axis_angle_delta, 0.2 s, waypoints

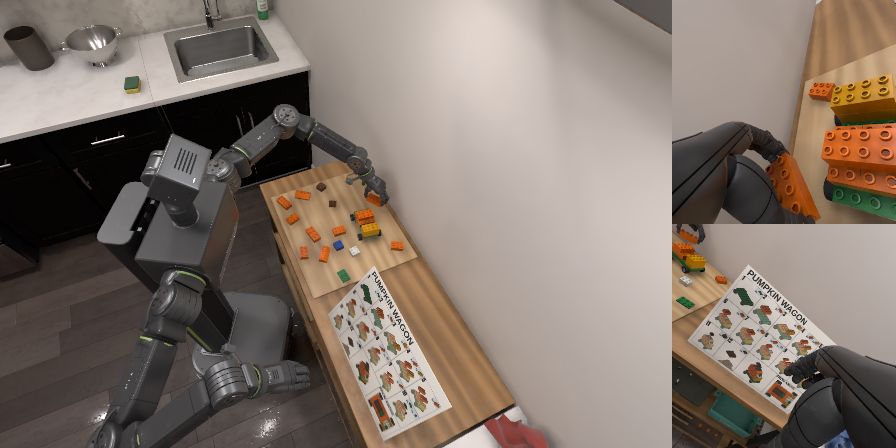R 360 -338 1152, 0 0 -100, 91 42 0, 81, tips 13 -10 103, 18 89 104, 3 90 105, -11 90 102, -24 88 86. L 571 399 914, 0 1 -100, -93 37 1, 58, tips 12 -4 105, 20 -75 106, 6 -76 105, -8 -35 48, -18 -35 43. Base. Camera 480 -497 2068, -4 55 -83, 99 10 2

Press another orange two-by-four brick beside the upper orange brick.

right position: 0.0 0.0 0.0; rotation: 0.21 -0.98 -0.01 0.1; thumb: 0.0 0.0 0.0
left position: -1.0 -1.2 1.1; rotation: -0.04 0.00 1.00 11.5; gripper: 4.3; thumb: 0.1 -2.1 -0.1; index: -0.1 1.0 0.0; middle: 0.0 1.1 -0.1; ring: 0.0 0.0 -0.1; little: 0.0 0.0 0.0
base: 0.0 0.0 0.0
